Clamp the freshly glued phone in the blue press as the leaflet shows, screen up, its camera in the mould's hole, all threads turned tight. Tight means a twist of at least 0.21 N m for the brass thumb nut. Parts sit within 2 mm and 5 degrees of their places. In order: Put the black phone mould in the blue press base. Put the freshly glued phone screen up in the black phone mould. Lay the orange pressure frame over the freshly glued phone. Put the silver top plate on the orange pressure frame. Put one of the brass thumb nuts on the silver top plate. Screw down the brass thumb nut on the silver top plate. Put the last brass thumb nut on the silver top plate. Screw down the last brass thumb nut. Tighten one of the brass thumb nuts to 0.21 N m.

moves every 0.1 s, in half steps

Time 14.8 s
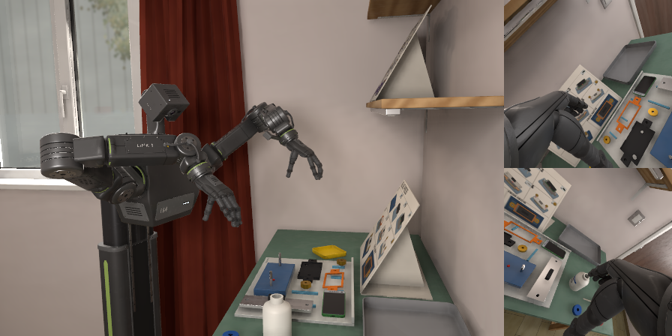C508 R479570523500600500587500450081t513490603i518589604m503590605r489590602l476588586e387526509 L539554595500600500413500550081t513510603i518411604m503410605r489410602l476412586e509509682

R499498502 L499498502
B504500502
B515501506
L502502501 B529503512
B538504516
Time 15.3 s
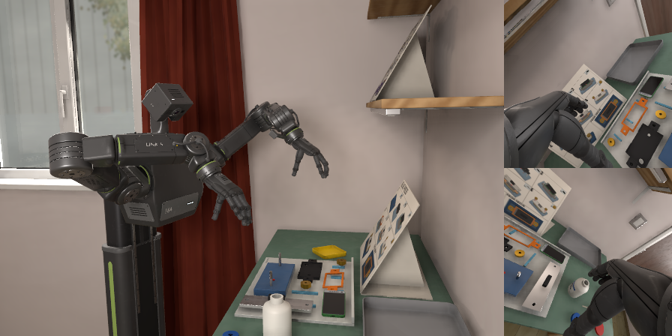C508 R488569522501600500588500452081t513490603i518589604m503590605r489590602l476588586e396526506 L546553595500600500412500548081t513510603i518411604m503410605r489410602l476412586e514509681

B540504516
B535504514
B523503510
hold
hold
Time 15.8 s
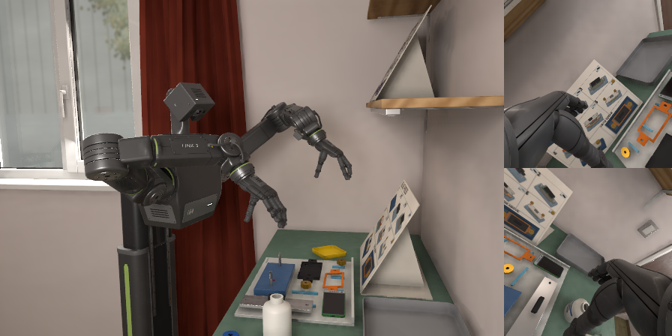C508 R506570520500600500589500455081t513490603i518589604m503590605r489590602l476588586e414526499 L561554595500600500411500545081t513510603i518411604m503410605r489410602l476412586e525509681

hold
hold
hold
hold
hold
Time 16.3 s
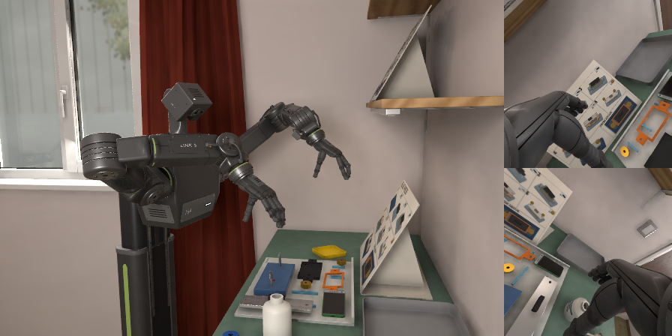C508 R506570520500600500589501455081t513490603i518589604m503590605r489590602l476588586e414526500 L561555594500600500411499545081t513510603i518411604m503410605r489410602l476412586e525509680

hold
hold
hold
hold
hold
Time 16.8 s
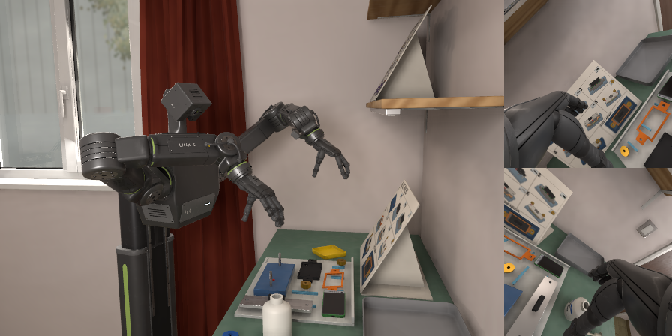C508 R505570520500600500589500455081t513490603i518589604m503590605r489590602l476588586e414526500 L560554594500600500411500545081t513510603i518411604m503410605r489410602l476412586e525509680

Rr500497501
Ri501500500m501500500r500480500l501490505
Ri502500500r501451484l504464503
Rm502500500r502450462l506447484
Rr502469457l504459461
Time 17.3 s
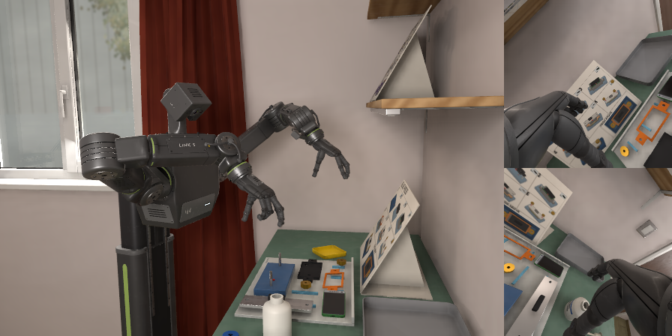C508 R505570520500600500589500455081t513490603i520589604m505590605r491536576l481539580e414526500 L560554595500600500411500545081t513510603i518411604m503410605r489410602l476412586e525509680

Rr501491473l502483464
Rl500499480
Rl501500496
R500500506t500503501i500496501m500496500r500501496l500500497 L501496509
R508508520500498500500t500505502i500495502m500497501 L516492527
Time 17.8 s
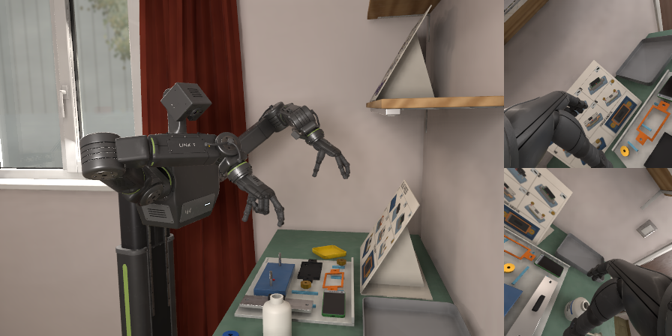C508 R505570520500600500589500455081t513491604i520587605m505588605r491533557l482532551e414526500 L560554595500600500411500545081t513510603i518411604m503410605r489410602l476412586e525509681

R518516538500496500500t500501500i500497501m500499500 L532488548
R528526557500494500500t500503501i500498501m500499500 L547484568
R536532571500494500500t500511502i500494501m500494500r500500499l501501499 L557480583
R542540583500492500500t500501501i500500499m500498500r500500501l501500500e582470521 L565478596e493526559
R547544594501492498500i500503499e596470529 L568476599e491526559
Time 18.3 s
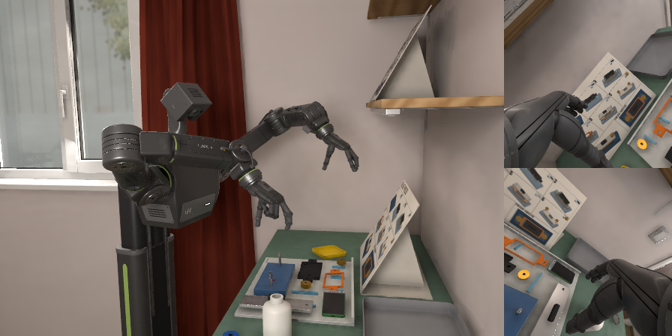C508 R513577534499600500591501459073t513498605i520582606m505584606r491534555l482533549e425521502 L572550611500600500411500545081t513510603i518411604m503410605r489410602l476412586e524514691

R548548601501490498500i500504499l500500501e606474537 L565476596e490524550
R551550606501490498500 L554478579e493520538
R553550607500490500500r500500499 L533488550
R553552605501490498500 L513494522
R553552605501490498500
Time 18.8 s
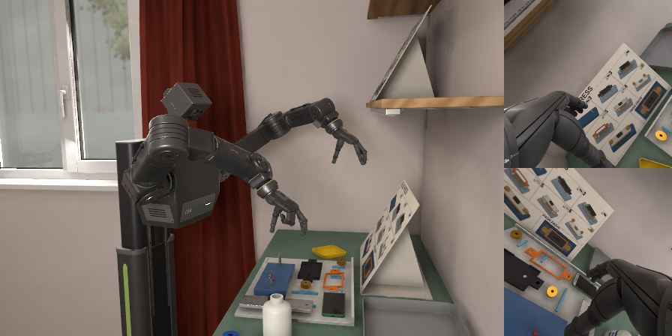C508 R524588556499600499594500466078t513494604i520585605m505585606r492534555l482533550e450518511 L581547624500600500411500545081t513510603i518411604m503410605r489410602l476412586e523518699

R551552604501490498500e608516565
R553550607501490498500e604520572
R553550607501490498500e598526576
R553550605501490498500e591536578
R552552602501490498500e584542580
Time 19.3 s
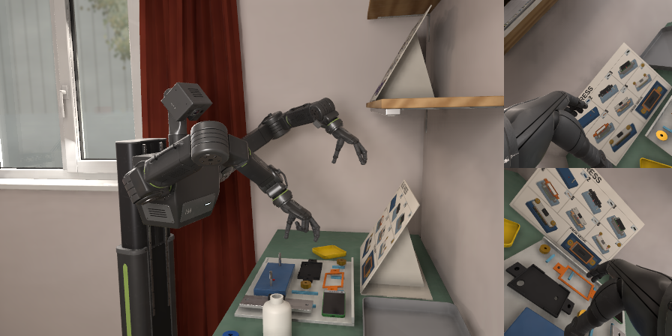C508 R536599579499600499596501473078t513494604i520585605m505585606r492533555l482533550e472522527 L581547624500600500411500545081t513510603i518411604m503410605r489410602l476412586e523518699

R551554600501490498500e576546579
R545558591501490498500e566550575
R536562571e554564556
R525566549501496498500e541576534
R513562528 L496498499
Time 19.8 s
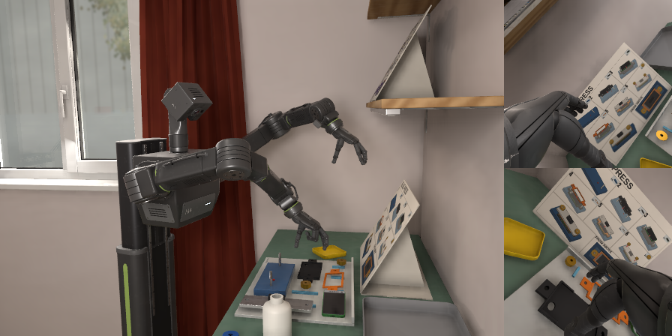C508 R545613596499600499598501478078t513494604i520585605m505585606r492533555l482533550e486534542 L581547624500600500411500545081t513510603i518411604m503410605r489410602l476412586e523518699

R506552513
R501532503
R497514501501498498500
R498502499
hold
hold
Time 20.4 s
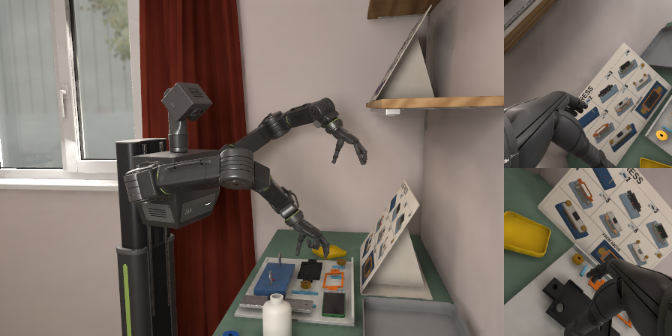C508 R546618597500600500598500479078t513494604i520585605m505585606r492533555l482533550e488540543 L581547624500600500411500545081t513510603i518411604m503410605r489410602l476412586e523518699

hold
hold
R496498499 L494496498
hold
hold
R496498499
L496498499
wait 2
R498508499
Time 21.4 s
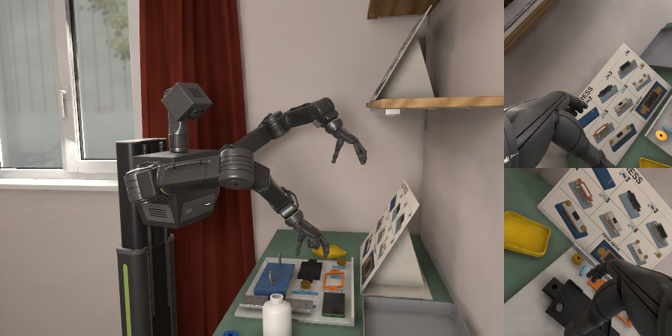C508 R545618597500600500598500479078t513494604i520585605m505585606r492533555l482533550e488540543 L581547624500600500411500545081t513510603i518411604m503410605r489410602l476412586e523518699

R498522499e504526499
R498534499e505546493
R498538499501502498500e505552493
R498536499e503540497
R496532499
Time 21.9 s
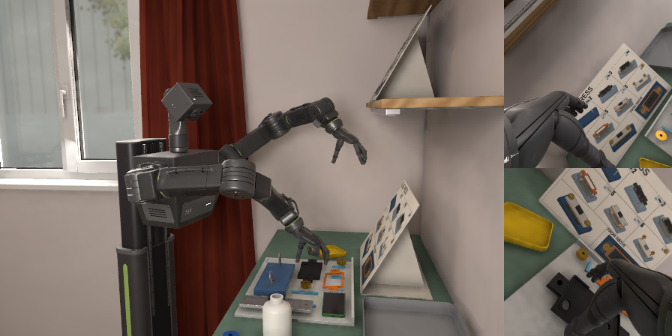C508 R546625597500600500598500478078t513494604i520585605m505585606r492533555l482533550e489548542 L581547624500600500411500545081t513510603i518411604m503410605r489410602l476412586e523518699

R496522501
hold
R498502499
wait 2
Rt500501500i500499500
Rt500505500i500495500m500496500
Rt500505500
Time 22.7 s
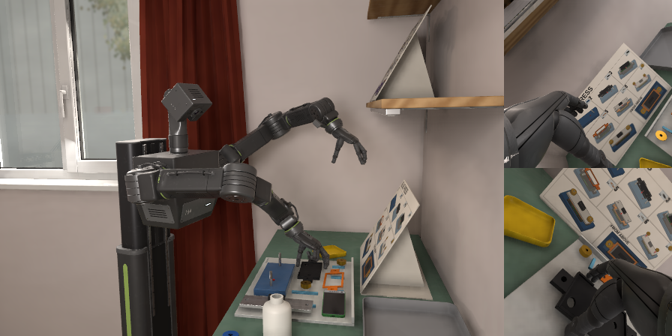C508 R546628597501600500598499478075t513496605i520583605m505584606r492533555l482533550e489550542 L581547624500600500411500545081t513510603i518411604m503410605r489410602l476412586e523518699

Rt500505500i500496500m500496500
Rt500505500i500495500m500496500
Rt500505500m500496500
Rt499500500i501500500m500495500
Ri500501500m500495500
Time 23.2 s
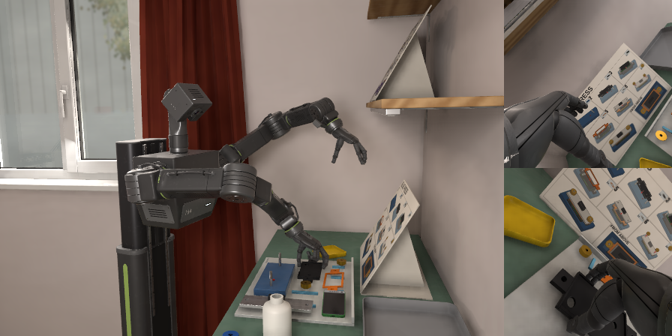C508 R546628597501600500598499478066t513499604i520579605m505578605r492533555l482533550e489550542 L581547624500600500411500545081t513510603i518411604m503410605r489410602l476412586e523518699

Rt500504500i500498500m500499500
Rt501518500i499491500m500494499r500500499l500500499
Rt502530498i499486501m500488499r500500497l500500498
Rt502535495i499483500m500484498l501500498
Rl501500498
Rt502534495i499482499m499483498r500500498l501501498
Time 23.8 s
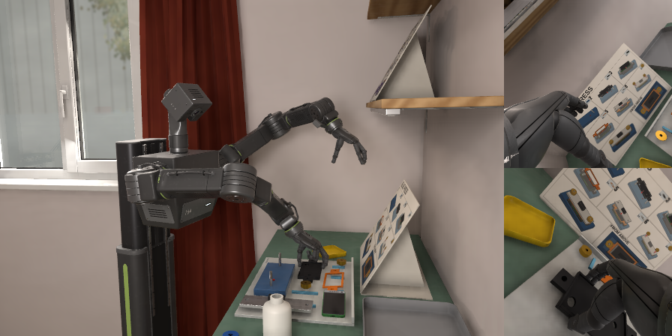C508 R546628597501600500598499478062t513503605i520577605m505577605r492533552l482533547e489550542 L581547624500600500411500545081t513510603i518411604m503410605r489410602l476412586e523518699

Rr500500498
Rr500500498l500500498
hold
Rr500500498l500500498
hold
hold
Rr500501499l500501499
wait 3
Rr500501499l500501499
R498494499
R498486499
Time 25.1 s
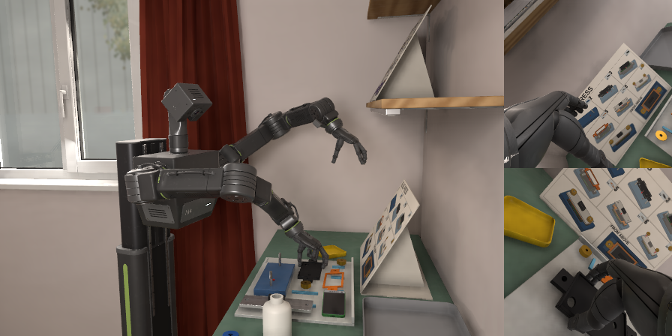C508 R546627597500600500598500478062t513502605i520577605m505577605r492535547l482535543e489550542 L581547624500600500411500545081t513510603i518411604m503410605r489410602l476412586e523518699

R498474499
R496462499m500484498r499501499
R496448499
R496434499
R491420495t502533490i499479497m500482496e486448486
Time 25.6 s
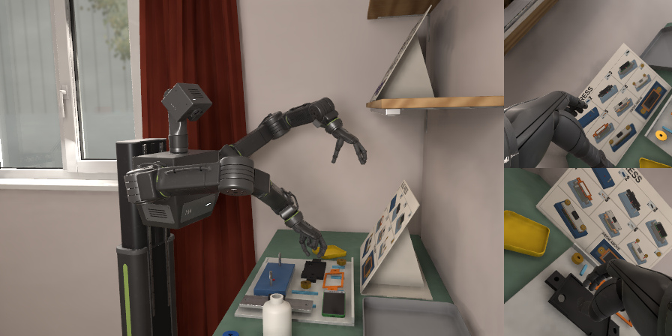C508 R546617597501600500598499478016t515533601i519560605m505562603r491536547l481535543e488545541 L581547624500600500411500545081t513510603i518411604m503410605r489410602l476412586e523518699

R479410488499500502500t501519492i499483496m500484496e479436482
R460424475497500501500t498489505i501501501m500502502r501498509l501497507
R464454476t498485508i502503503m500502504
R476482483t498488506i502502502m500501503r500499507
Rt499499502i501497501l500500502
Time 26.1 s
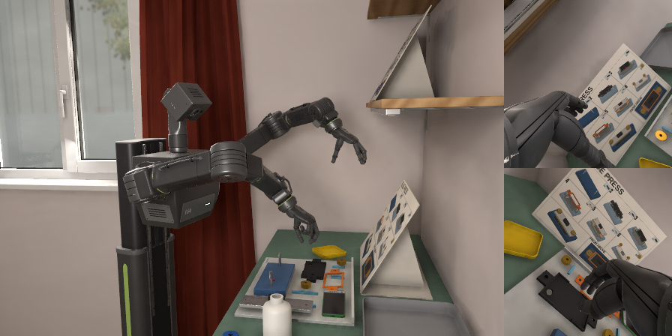C508 R540606593501600499598499478014t513528604i520554605m505556605r492534555l482532550e483535536 L580547623500600500411500545081t513510603i518411604m503410605r489410602l476412586e523518699

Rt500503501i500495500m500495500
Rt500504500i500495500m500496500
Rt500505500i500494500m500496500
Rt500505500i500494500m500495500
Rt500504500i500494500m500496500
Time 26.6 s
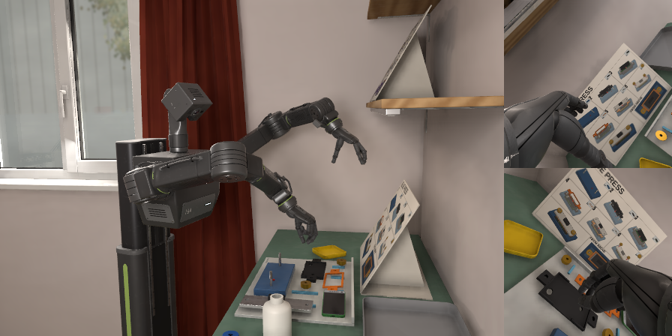C508 R540606593500600499598500478000t513535605i520546606m505549605r491534556l482533550e483535536 L580547624500600500411500545081t513510603i518411604m503410605r489410602l476412586e523518699

R500500500t500497500i500499500m500499500
R512504507t500489500i500511500m500507500
R526514516502502501500t500483500i501515500m500513500
R537530522t500481500i500516500m500516500
R538548525503502499500t500481499i499517499m500517500
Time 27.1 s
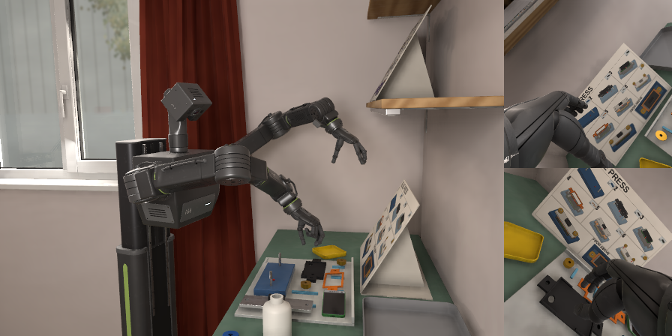C508 R545609596499600499597500477032t513517605i521561606m505563605r491534556l482533550e485538539 L581547624500600500411500545081t513510603i518411604m503410605r489410602l476412586e523518699

R530556517t500482499i499518499m500517500
R518556509t500482500i499519500m500517500
R505538504t500486500i500514500m500513500
R500520500
hold
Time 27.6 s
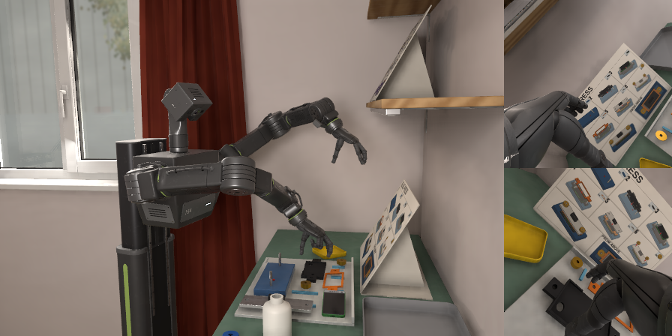C508 R549618598500600500597500477076t513495604i520584605m505583605r491534556l482533550e489545543 L581547624500600500411500545081t513510603i518411604m503410605r489410602l476412586e523518699

hold
hold
R496512499e502502505
R496524499
R498536499
R497538501
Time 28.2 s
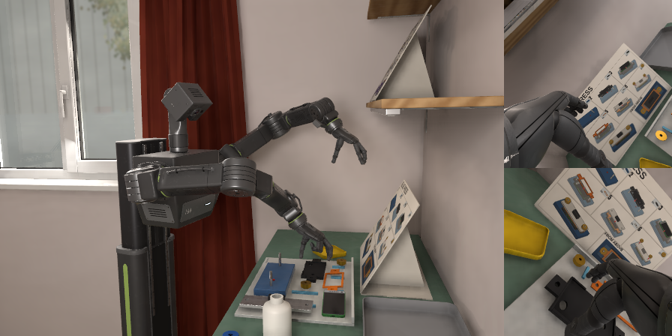C508 R549622598500600500597500477077t513494604i520584605m505584605r491534556l482533550e489547543 L581547624500600500411500545081t513510603i518411604m503410605r489410602l476412586e523518699

R498534499
R496528499
R496518499
hold
hold
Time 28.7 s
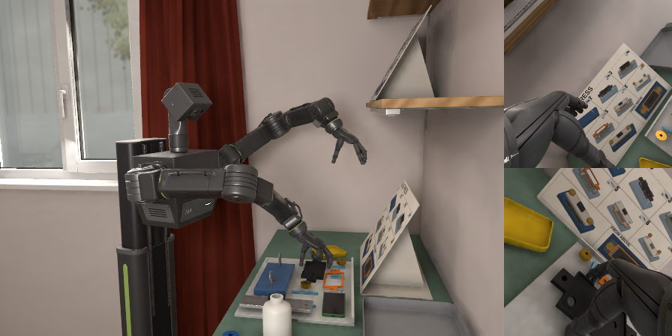C508 R549628598500600500597500477077t513494604i520584605m505584605r491534556l482533550e490551544 L581547624500600500411500545081t513510603i518411604m503410605r489410602l476412586e523518699

R498498499
hold
Rt500504500i500497500m500497500
Rt500506500i500495500m500495500
Rt500506500m500495500
Rt500505500i500496500m500495500
Rt500506500i500495500m500495500
Ri500498500m500498500
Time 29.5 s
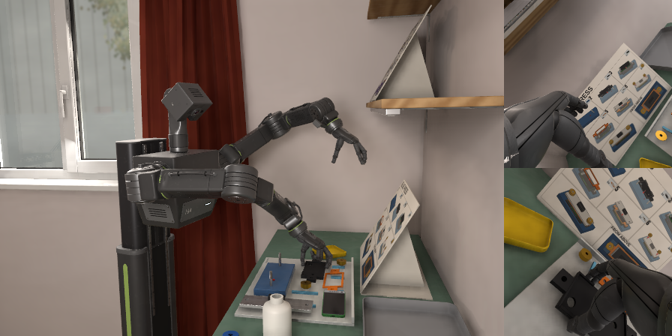C508 R549628598500600500597500477065t513500604i520578605m505578605r491534556l482533550e490551544 L581547624500600500411500545081t513510603i518411604m503410605r489410602l476412586e523518699

Rt501519500i499493501m500492500r500500498l500500498
Rt502531497i499486501m500486499l501500498
Rt502534495i499483500m500484498r500500497
Rt502534495i499482500m500482498l501500498
Rr500500498
Rt501533495r500500498l500500498
Rr500500498l500500498
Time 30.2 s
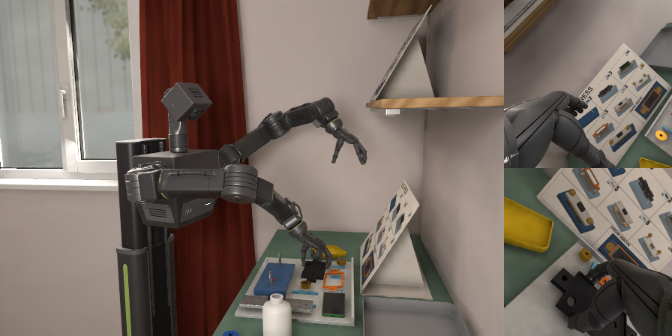C508 R549628598500600500597500477062t513503605i520578606m505578605r492534551l482533546e490551544 L581547624500600500411500545081t513510603i518411604m503410605r489410602l476412586e523518699

hold
Rr500500498l500501498
hold
hold
Rr500501498l500501499
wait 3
R498490499
R498482499
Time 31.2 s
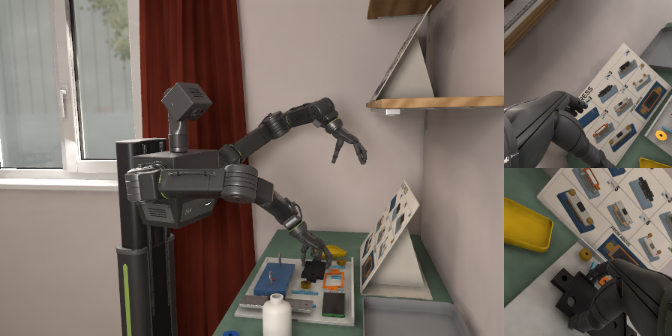C508 R549627598500600500597500477062t513503605i520578606m505578605r492535548l482535543e490551544 L581547624500600500411500545081t513510603i518411604m503410605r489410602l476412586e523518699

R498468499
R496456499e497474497
R496440499r500501499e493458495
R494426498
R483412489
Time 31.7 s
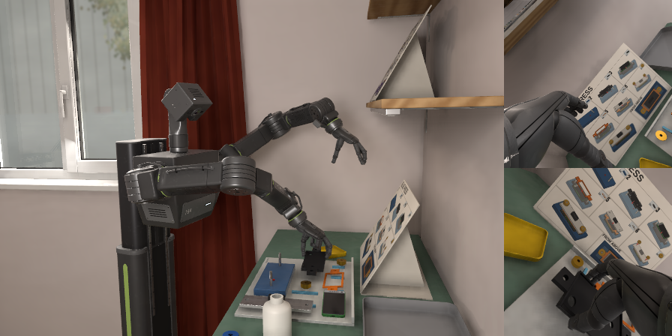C508 R549618598500600500597500477062t513503605i520578606m505578605r492535547l482535543e488544543 L581547624500600500411500545081t513510603i518411604m503410605r489410602l476412586e523518699

R463408478497500501500
R435430457495500502500e462444448
R409460441493498502500e453452436
R395484432493498502500e447460434
R393494431492498504500e444450443
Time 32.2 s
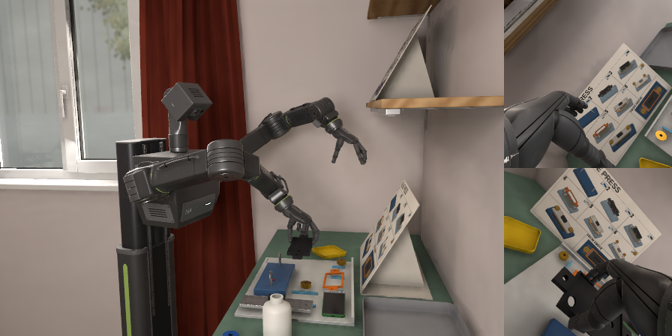C508 R535605589501600497597499478062t512503605i520578606m505578605r492535547l482535543e480533531 L580547624500600500411500545081t513510603i518411604m503410605r489410602l476412586e523518699

R404500437492498504500e448454455
R415504448e454468462
R434514459495500502500
R453522470497500503500
R473518481497500503500
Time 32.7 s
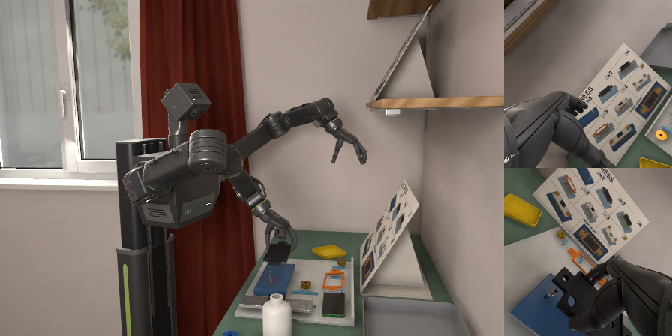C508 R518606578500600493598499479062t512503605i520578606m505578605r492535547l482535543e471527523 L580547624500600500411500545081t513510603i518411604m503410605r489410602l476412586e523518699

hold
hold
hold
hold
R497504501
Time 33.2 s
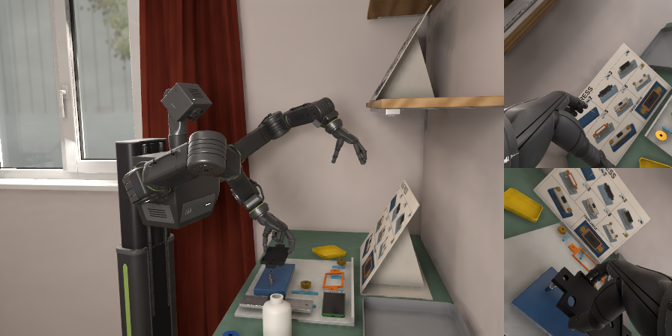C508 R517608577499600492598500479062t512503605i520578606m505578605r492535547l482535543e471528522 L580547624500600500411500545081t513510603i518411604m503410605r489410602l476412586e523518699

R497510503498500499500t503534494r500501500
R495514502
R496514501
hold
hold
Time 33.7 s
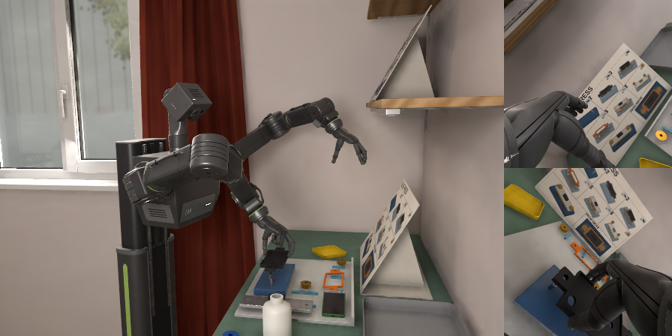C508 R517610577499600492598500479062t513503605i520578606m505578605r492536547l482535543e472529523 L581547624500600500411500545081t513510603i518411604m503410605r489410602l476412586e523518699

hold
hold
R498502499
R498506499502498501500
R498508499
R496508499
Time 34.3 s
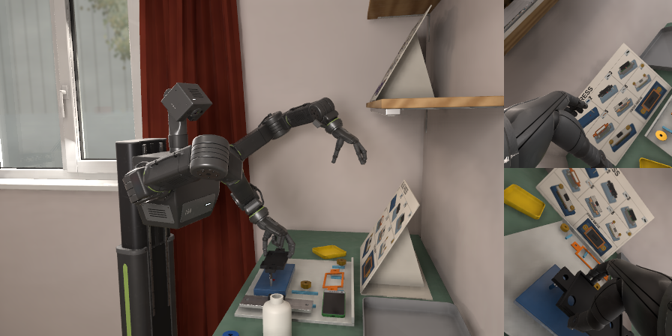C508 R517611577498600492598500479062t513503605i520578606m505578605r492536547l482535543e472530523 L581547624500600500411500545081t513510603i518411604m503410605r489410602l476412586e523518699

hold
hold
hold
hold
R498506499t501533494
R498512499
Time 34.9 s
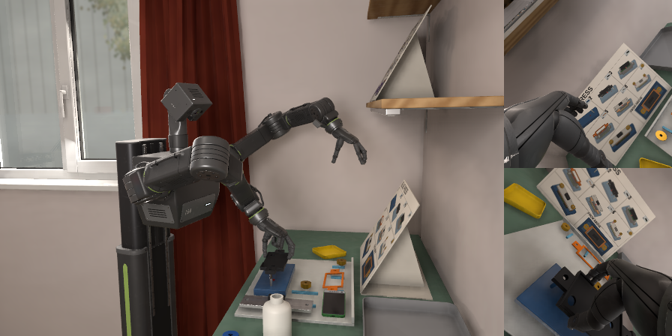C508 R517612577498600492598500479062t513503605i520578606m505578605r492536547l482535543e472531522 L580547624500600500411500545081t513510603i518411604m503410605r489410602l476412586e523518699

R498518499
R498518499
R498518499
R498516499
R498512499
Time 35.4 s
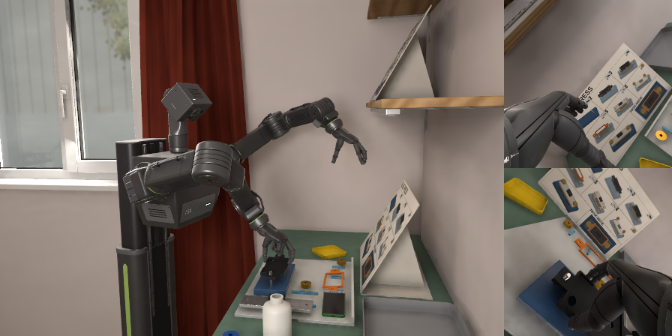C508 R517617577498600492598500480062t513503604i520578606m505578605r492536547l482535543e474534523 L581547624500600500411500545081t513510603i518411604m503410605r489410602l476412586e523518699

hold
hold
hold
R497504501
R496510501e506502507
R496514501
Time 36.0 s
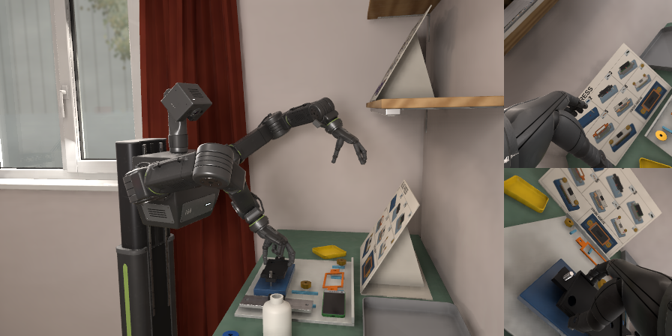C508 R517618577498600492598500479062t513503604i520578606m505578605r492536547l482535543e475535523 L580547624500600500411500545081t513510603i518411604m503410605r489410602l476412586e523518699

R498516499
R498516499
R498514499
R496510499
hold
